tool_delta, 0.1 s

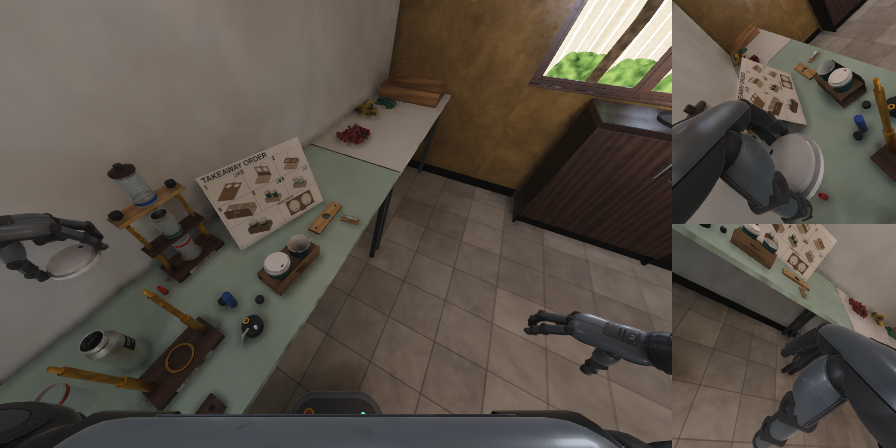R 493 552 122, -1 100 2, -64 -2 77, 92, tips 17 -7 124, 29 101 124, 6 101 124, -13 40 67. L -547 393 251, 0 100 1, -59 1 -80, 80, tips 17 1 124, 28 -97 126, 6 -94 125, -14 -42 57. Base. Head 0 49. Camera 1530, 0 75 66, 100 0 0

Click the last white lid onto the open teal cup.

Rt500499500i500500500m500500500r500500499 L515472501500500518485t500494501i500500500m500506500r500501501 B500500500
